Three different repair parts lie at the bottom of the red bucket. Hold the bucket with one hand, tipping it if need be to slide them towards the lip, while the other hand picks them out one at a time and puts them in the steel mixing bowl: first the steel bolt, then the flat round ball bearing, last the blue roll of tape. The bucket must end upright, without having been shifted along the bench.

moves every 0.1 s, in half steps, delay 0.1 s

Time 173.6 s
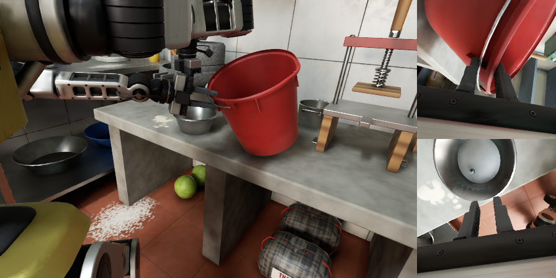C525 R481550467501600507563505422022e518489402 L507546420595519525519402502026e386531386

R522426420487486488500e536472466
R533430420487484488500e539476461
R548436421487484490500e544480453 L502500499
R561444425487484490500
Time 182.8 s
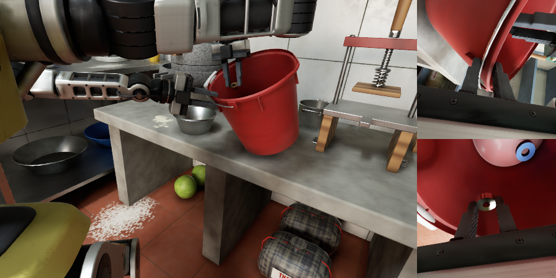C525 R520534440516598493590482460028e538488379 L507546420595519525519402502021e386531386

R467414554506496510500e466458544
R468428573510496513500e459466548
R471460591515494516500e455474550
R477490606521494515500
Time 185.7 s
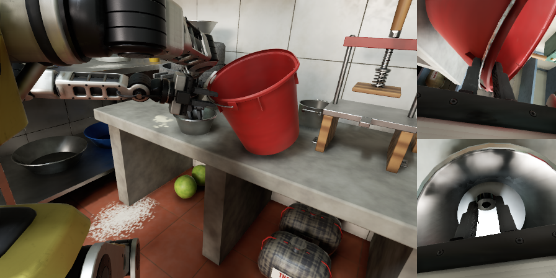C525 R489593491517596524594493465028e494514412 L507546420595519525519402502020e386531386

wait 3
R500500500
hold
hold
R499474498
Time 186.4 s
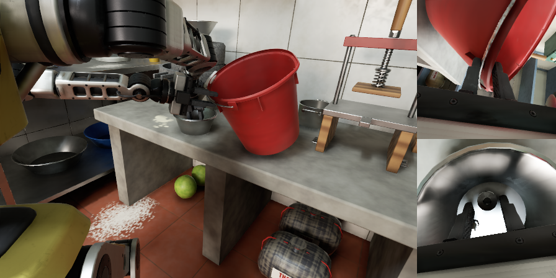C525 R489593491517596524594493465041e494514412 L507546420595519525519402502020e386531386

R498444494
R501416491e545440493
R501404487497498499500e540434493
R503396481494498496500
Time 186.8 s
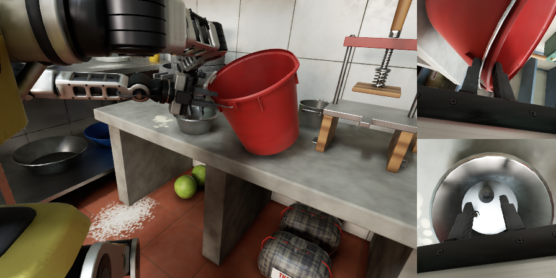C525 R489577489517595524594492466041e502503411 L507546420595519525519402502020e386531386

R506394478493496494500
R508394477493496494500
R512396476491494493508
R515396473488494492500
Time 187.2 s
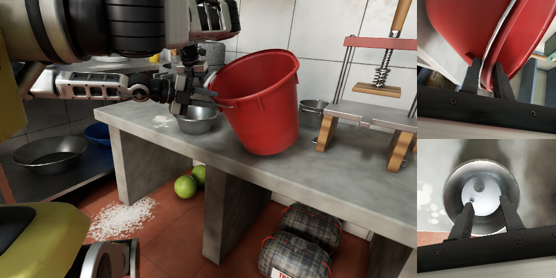C525 R491554484521596520594486470041e509491408 L507546420595519525519402502020e386531386

R519398467488494492516e514446486
R523402461488492492500
R529406452487492490509
R535418441486494491500
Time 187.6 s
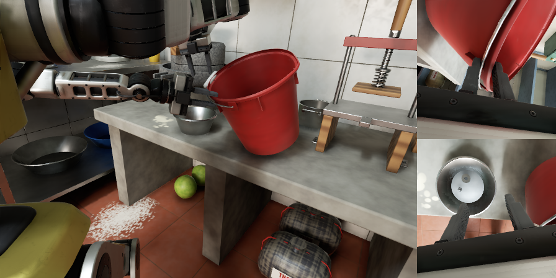C525 R496533476526595514594477476066e513481403 L507546420595519525519402502020e386531386

R543432429486494491500
R551456418486494492500
R555478410487494494500
R561500409487494494500e563508437
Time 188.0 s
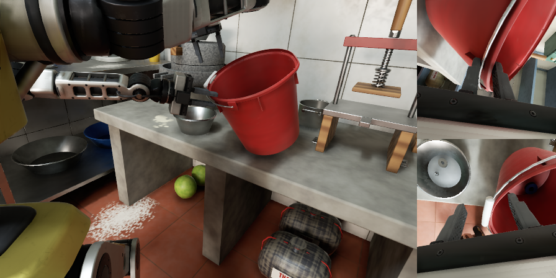C525 R506522458531595507594470483066e525479393 L507546420595519525519402502020e386531386

R564518412487496494500e559516436
R568538422487496494500
R571552434489496494500
R569564447489496494500
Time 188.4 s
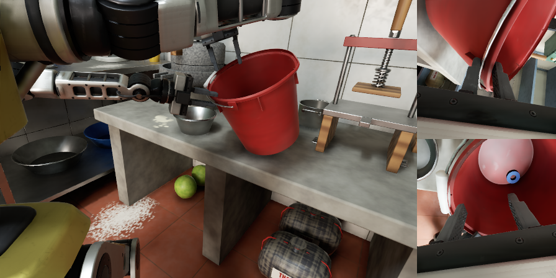C525 R521529442535594500593465489066e537484379 L507546420595519525519402502020e386531386

R569572456490496495500 L500500500500500500497
R566580466491496495500
R566584472491496495500
R567584478491498493500
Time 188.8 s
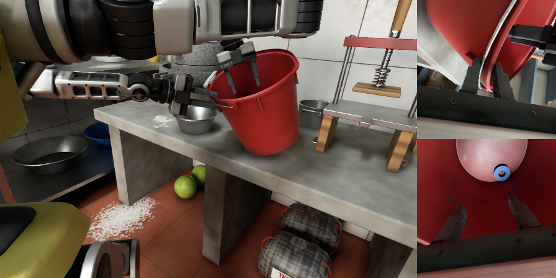C525 R535546434539592495592461495066e542492370 L507546420595519525519402503020e386531386

R568584482491498493500
R567582484490496495500 L502500499
R566580487490496495500
R558572490490498495500
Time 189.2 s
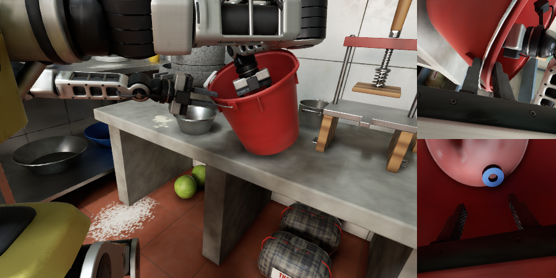C525 R550564430543589488590457500066e543495369 L507546419595519526519402503020e386531386

R549560494491498495500
R537546496494498496500
R527532498496498500500
R514516499
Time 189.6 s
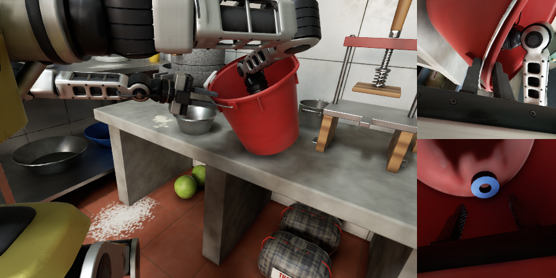C525 R558574429545588484589455503066e541497372 L507546419595519526519402503020e386531386

R504504500500500500500
hold
hold
R507518502500498500496
R514534503500496500500
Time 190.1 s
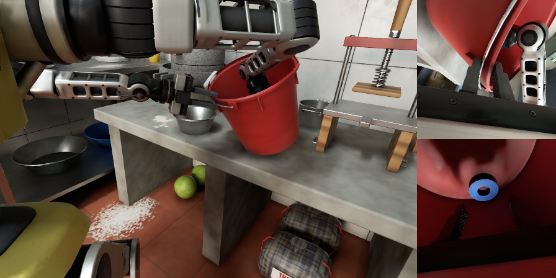C525 R559576429545588484589455504062e541497373 L507546419595519526519402503020e386531386

R516540502500494500500
R516536502
R512526502501496502500
R507514502
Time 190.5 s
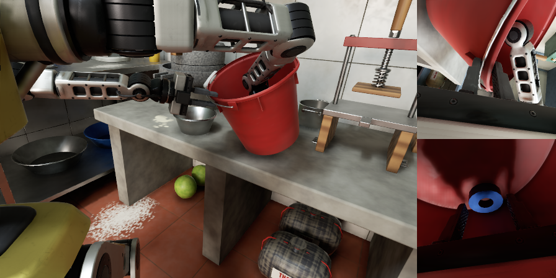C525 R563584430546588486589455507062e540499376 L507546419595519526519402503020e386531386

R503508501
R501504502
hold
hold
R500500500500500500460
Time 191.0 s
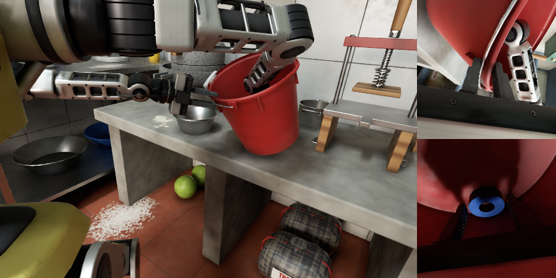C525 R563585430545588486589455507062e540499376 L507546419595519526519402503020e386531386

R500500500500500500460
R500500500500500500490
R502502499500500500490 L501502502
R502502499500500500490
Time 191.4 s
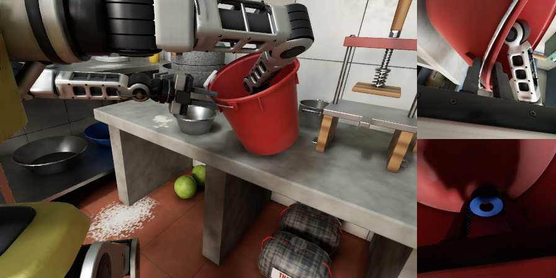C525 R563585430545588486589456507048e540499376 L507546419595519525519402503020e386531386

R502502499500500500490
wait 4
R492484501
R477464502502500499500
R458438503504502500500
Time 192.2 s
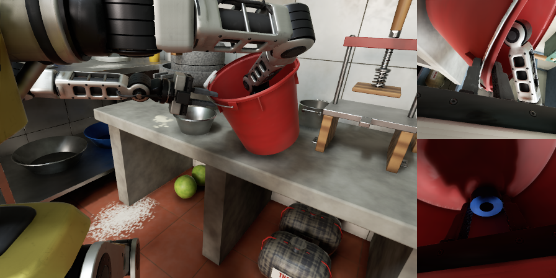C525 R561581430545588487589455507048e541498374 L507546419595519525519402502019e386531386

R445420502505504502500
R439412504509504505500
R438412507509504505500
R440412511509504505500
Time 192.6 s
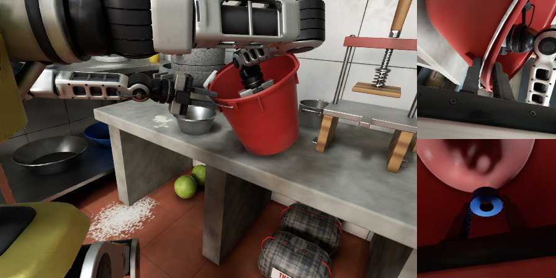C525 R548563431542590491591458502048e543496368 L507546419595519525519402502019e386531386

R442410516507504506500
R447408523507504508500e489474517
R449408529507504508500e489472526
R455406533505504507500e485474532
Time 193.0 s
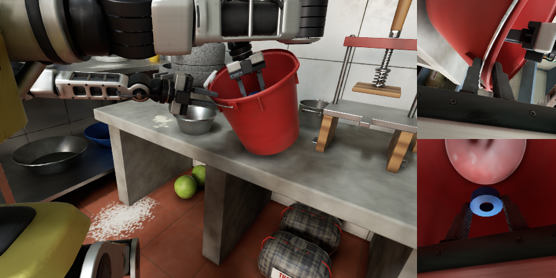C525 R537543436538593496593462497048e542492371 L507546419595519525519402502019e386531386

R456410535505504507500e479466538
R451412541505502507500e474462543
R452416547506502509500
R445428556506504510500
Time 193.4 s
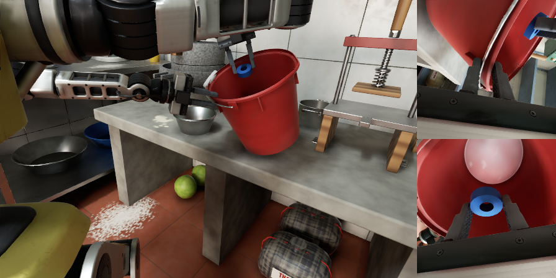C525 R526524444532595498594468494048e537484380 L507546419595519525519402502019e386531386

R439440565509504512500
R433462576511502513500
R431486583512502515500
R433516580510502513500e445488552
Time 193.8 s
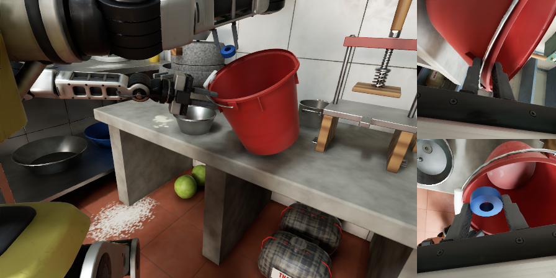C525 R512515460523597504597478489048e525478392 L507546419595519525519402502019e386531386

R436544572507502512500
R444570559506500509500
R454588546
R463598532498498501500
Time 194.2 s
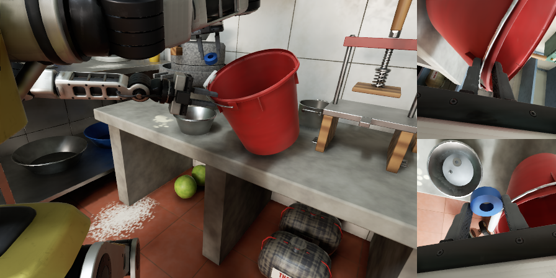C525 R500528473517598507598484488048e516482402 L507546419595519525519402502019e386531386

R468602523496498500500
R472604517495498498500
R477606511497498497500e471538524
R480606510497498497500
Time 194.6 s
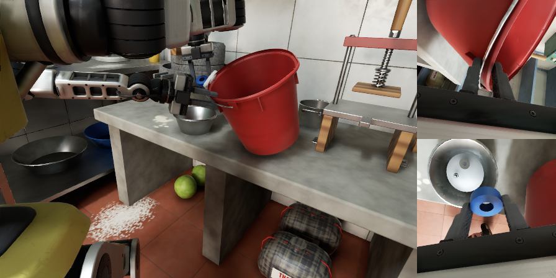C525 R493550477518598504598482490048e509490407 L507546419595519525519402502019e386531386

R484606508497498497500
R488608507497498499500
R491604506497498499500
R495594504
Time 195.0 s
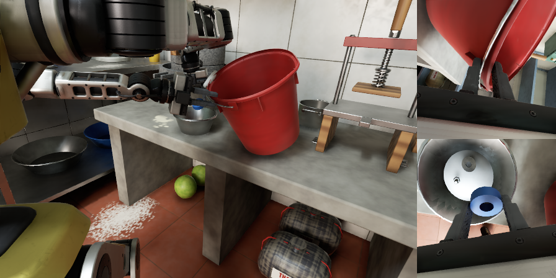C525 R491573478520598501598481492048e502502411 L507546419595519525519402502019e386531386

R497580503
R499560503500498500500
R501542502
R500522500
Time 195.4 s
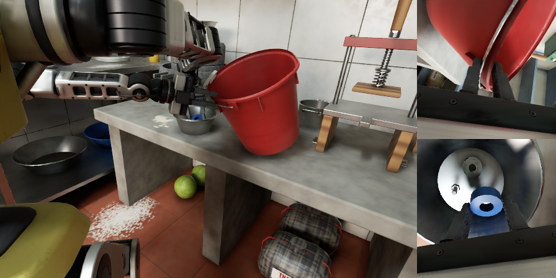C525 R490587479520598501598480493048e496510412 L507546419595519525519402503019e386531386

hold
hold
hold
R500516500
R499530498e484510504
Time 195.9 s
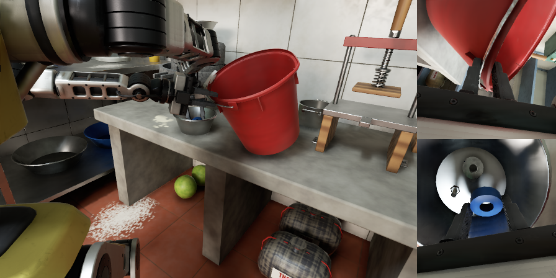C525 R490588479520598501598480493048e496511412 L507546419595519525519402502019e386531386

R499526498
R500510500500500500512
hold
hold
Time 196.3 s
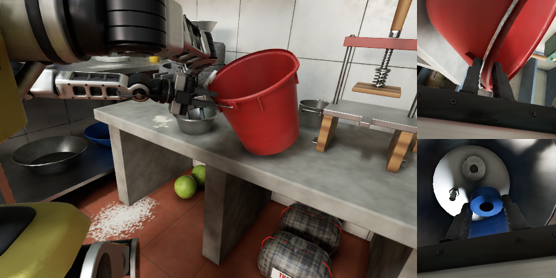C525 R490592478520598501598480493060e494512412 L507546419595519525519402502019e386531386

hold
hold
hold
R500474500
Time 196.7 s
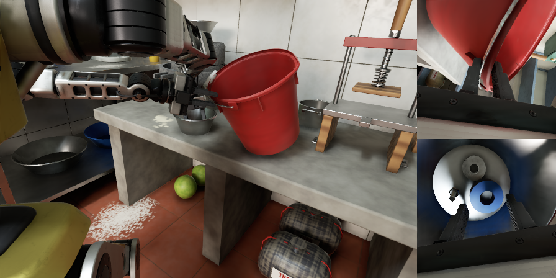C525 R490592478520598501598480493060e494512412 L507546419595519525519402502019e386531386

R500446500502502499500
R501418502503504501500
R501406502503504501500
R504398500505506502500
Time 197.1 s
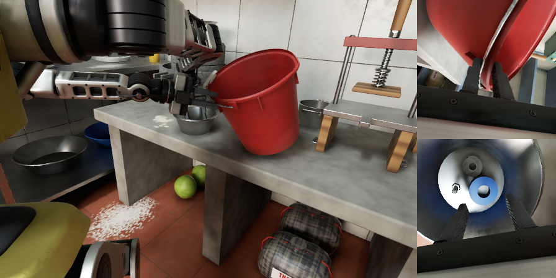C525 R490579478520598502598481491060e501503411 L507546419595519525519402502019e386531386

R506396500505508502500
R511396500508512503500e531446486
R513398499510514503495e528444485
R516400498510514505500
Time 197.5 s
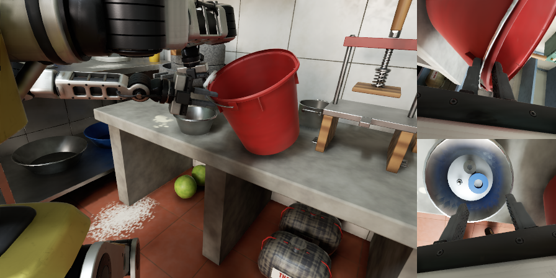C525 R492557478518598506597483483058e508492408 L507546419595519525519402502019e386531386

R518400497511516506494
R521400494513520506500
R525402486516522507495
R531412470516522509500
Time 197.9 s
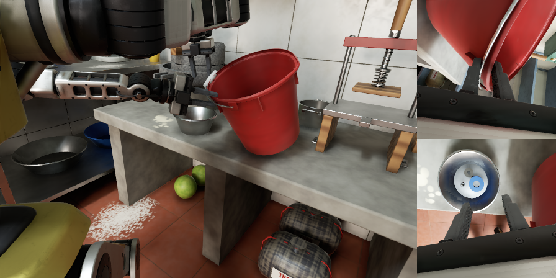C525 R496535477515598513595489469044e516484402 L507546419595519525519402502019e386531386

R540426454515524511500
R545450435513524512500e573494428
R547474422513524510500e577508416
R547498413510522509500e573524411
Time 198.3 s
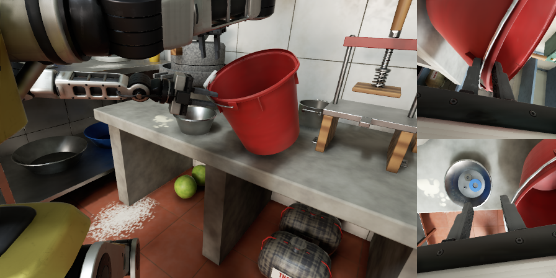C525 R504521466511597523588501452044e531483387 L507546420595519525519402502019e386530386

R545514412508518510500e564536411
R544520410508518510500e554540408
R546516409506518509500
R546512409504520509500
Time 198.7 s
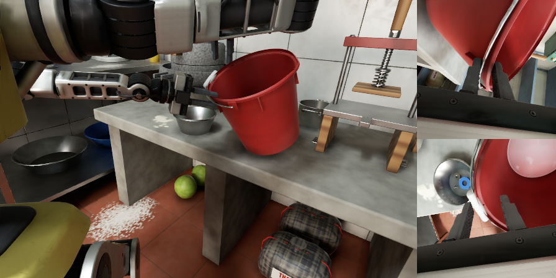C525 R514523447508595529580511440044e543491367 L507546419595519525519402502019e386531386

R548506408504520509500
R548498408503522507500
R548492408503522507500
R548486410501522508500
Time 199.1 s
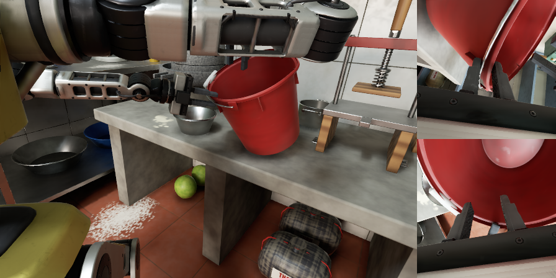C525 R524523427507595531568518429044e548502347 L507546419595519525519402503019e386531386

R551482411501524508500
R554484412501526508500e492528424
R553490415501524508500e488512415
R548508430500522506500e484498416
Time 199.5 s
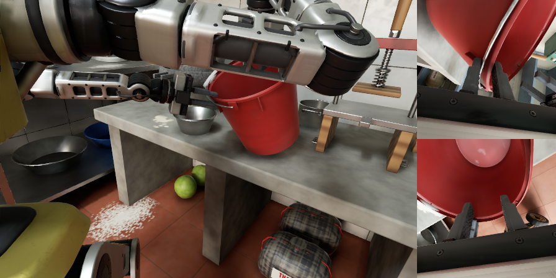C525 R535519408507594532553524419044e546508329 L507546420595519525519402503019e386531386

R540526450500518506500e482490426
R527534476500510504500e486484441
R515532494498504501500e492478469
R505520502e497486488
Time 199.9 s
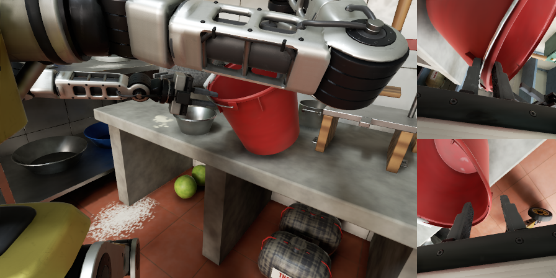C525 R542525399507595532543526414044e543505317 L507546419595519525519402502019e386531386

hold
R501502502
hold
R501502502500500500494
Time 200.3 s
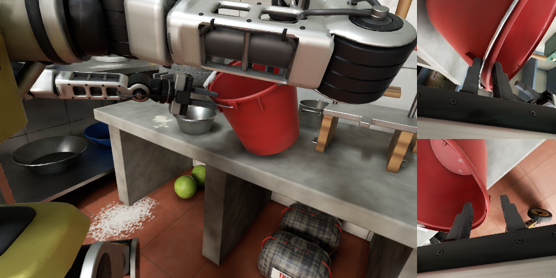C525 R543526399507595531543525413044e543505317 L507546419595519525519402502019e386531386

R501516504
R501534508500500500493
R503540512
R503534512500500500496
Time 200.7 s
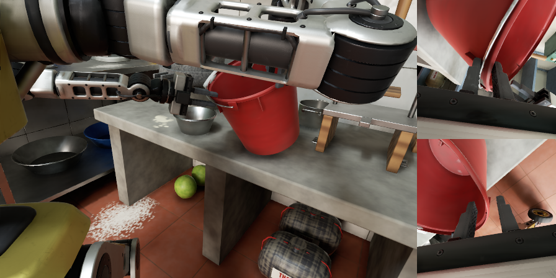C525 R543531400507595531543525413032e543505316 L507546419595519525519402502019e386531386

R503524507
R501516504
hold
hold
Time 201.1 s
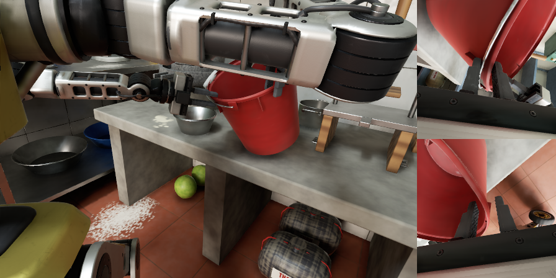C525 R543536402507595531543525413028e543505316 L507546419595519525519402502019e386531386

R500500500500500500472
hold
hold
hold
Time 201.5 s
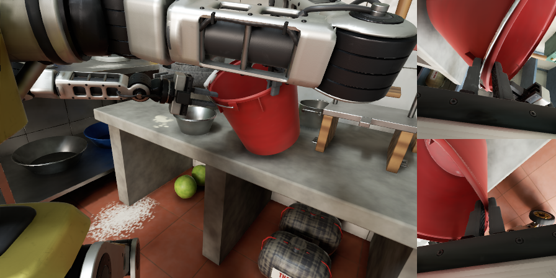C525 R543536402507595532543526413008e543505316 L507546419595519525519402502019e386531386

R500500500500500500500
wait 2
L500500500500500500527
hold
L502500499
hold
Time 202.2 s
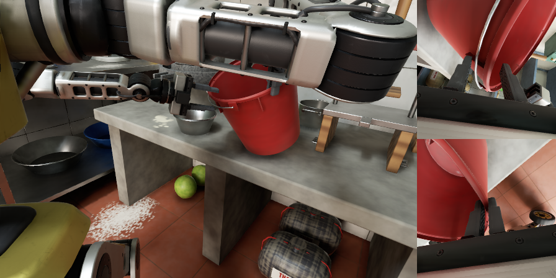C525 R543536402507595532543526413008e543505316 L507546420595519525519402503046e386531386

R502502499 L493498498
L478494494
R504504500501502502500 L454488492499500503500
R509504501500502504500 L427478494497500510503
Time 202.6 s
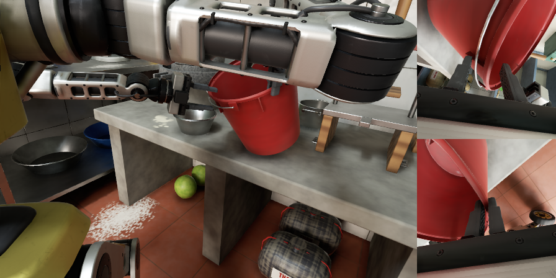C525 R544536402507595532543526413008e543505315 L504546418595519525519402503046e380533387

R519506499501500508500 L419472497496500517504e420480525
R533510498501500514500 L429476500495502521500e434458528
R547512499502500523500e500512504 L441480502496502523500e447442529
R557514503502500527500e504510516 L444482505494502524500e455434528
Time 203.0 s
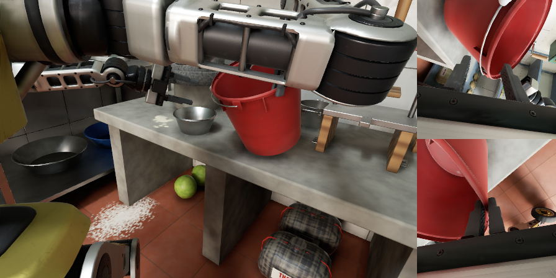C525 R549536401498594533540531414008e542506315 L488540418592531524531405505050e366526392

R562514510498498529500e511502534 L446484504494502522506e462436524
R563514518496496527500 L452486504495502521500
R558510529495494526500 L467490502496502517500
R551510538494492522500 L486496501
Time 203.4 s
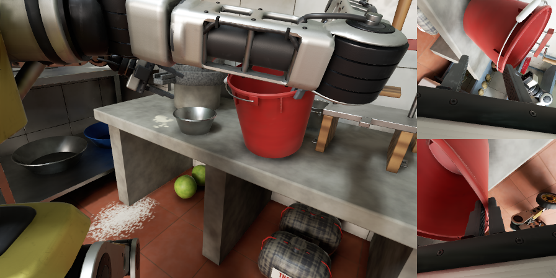C525 R562538404476592531534538414008e546505326 L477537419586546522546411508056e358514396

R540508542494492517500
R526506545494494513500
R519506542495496510500
R512508536496496506500
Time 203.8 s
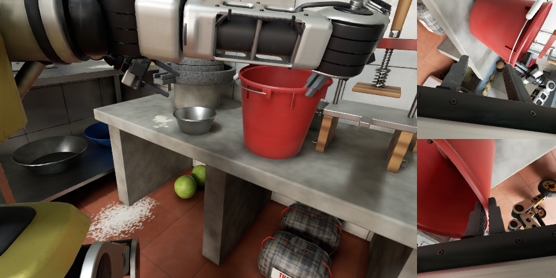C525 R570537412461588526533540414008e548500343 L476537419585548521547412509056e358513396

R507508528497498503500
R502510521496498501500
R501510513
R500510506
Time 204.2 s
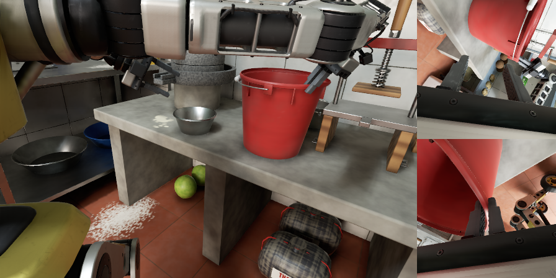C525 R571537418458587524532539414007e547498351 L476537419585548521547412509056e358513396

hold
R501512502499500498500
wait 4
L503502503
hold
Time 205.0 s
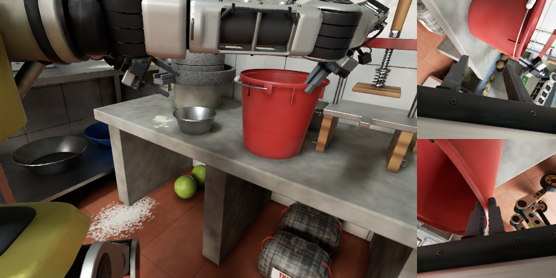C525 R571537418457587524532539414007e547498351 L476537419585548521547412509056e358513396

hold
hold
R501502502500500500500
hold
R500502500 L500500500
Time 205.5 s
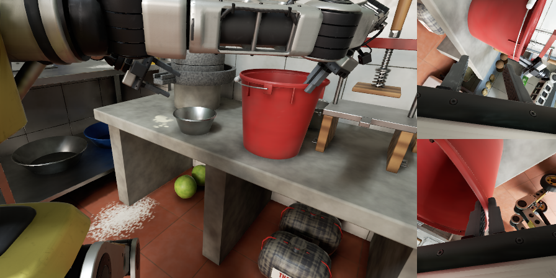C525 R571537418457587524532539414007e547498351 L477537419585548521547412509056e358513396

hold
hold
hold
R500500500
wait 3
R500500500500500500540
R500500500500500500540
R500500500500500500540
